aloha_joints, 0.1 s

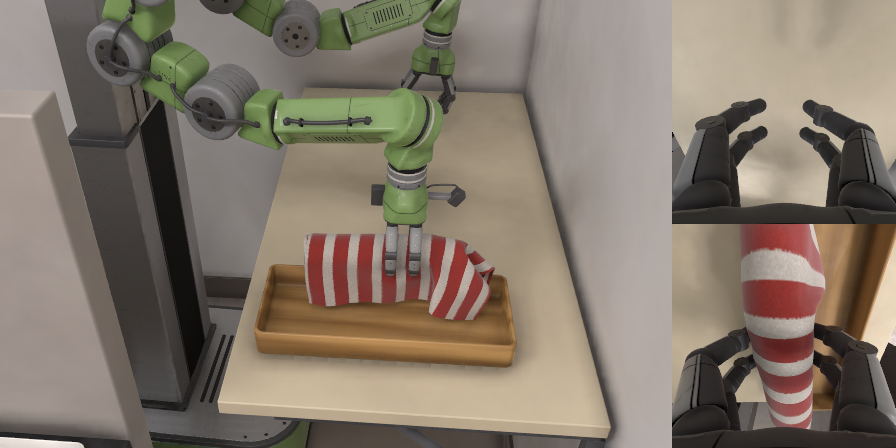R joints 14 -30 83 48 135 127 -152, 451 -292 910, 0 0 -100, 4 -100 0, 53, tips 18 -36 146, 18 33 146, -18 35 147, -18 -33 146. L joints 5 -9 53 65 115 153 -68, 475 231 909, -9 0 -100, 100 2 -9, 40, tips 18 28 146, 18 -28 147, -18 -28 147, -18 28 146. Torso joints 767. Base. Camera 462 -1196 1655, -11 79 -60, 99 12 -1
[0.082, -0.153, 0.932, 1.131, 2.015, 2.669, -1.182, 0.32, 0.018, 0.028, 0.146, 0.018, -0.028, 0.147, -0.018, -0.028, 0.147, -0.018, 0.028, 0.146, 0.253, -0.516, 1.456, 0.833, 2.362, 2.213, -2.645, 0.42, 0.018, -0.036, 0.146, 0.018, 0.033, 0.146, -0.018, 0.035, 0.147, -0.018, -0.033, 0.146, 0.767, 0.000, 0.000, 0.000]

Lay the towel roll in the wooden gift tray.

[0.083, -0.154, 0.931, 1.132, 2.016, 2.668, -1.182, 0.32, 0.018, 0.029, 0.146, 0.018, -0.028, 0.146, -0.018, -0.028, 0.146, -0.018, 0.028, 0.146, 0.248, -0.517, 1.464, 0.829, 2.353, 2.223, -2.647, 0.30, 0.019, -0.004, 0.136, 0.018, -0.013, 0.126, -0.018, -0.012, 0.126, -0.018, 0.011, 0.126, 0.767, 0.000, 0.000, 0.000]
